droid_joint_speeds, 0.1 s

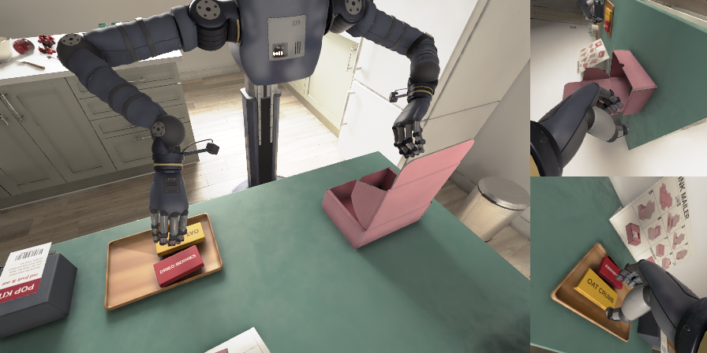R joints 54 84 -76 117 31 -54 48, 482 -449 923, 5 -34 -94, 100 4 4, 59, tips 15 10 124, 21 84 125, 4 84 125, -13 84 122, -27 85 110. L joints 33 66 -44 123 61 -39 -50, 521 212 987, 70 6 -71, -9 100 0, 33, tips 15 -23 125, 21 -71 125, 4 -71 125, -12 -72 121, -28 -73 109. Torso joints 735. Base. Camera 877 -373 1419, -67 26 -70, 37 93 0

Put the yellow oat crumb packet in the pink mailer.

[-0.17, -0.09, -0.07, -0.15, -0.26, 0.15, 0.19, 0.43, 0.003, 0.029, 0.000, 0.000, 0.000, 0.000, 0.000, 0.000, 0.000, 0.000, 0.000, 0.000, 0.001, -0.017, -0.001, -0.01, 0.02, 0.00, 0.00, 0.02, 0.02, -0.01, 0.65, 0.000, 0.000, 0.000, 0.000, 0.000, 0.000, 0.000, 0.000, 0.000, 0.000, 0.000, 0.000, 0.000, 0.000, 0.000, 0.000, 0.000, 0.000, 0.00]
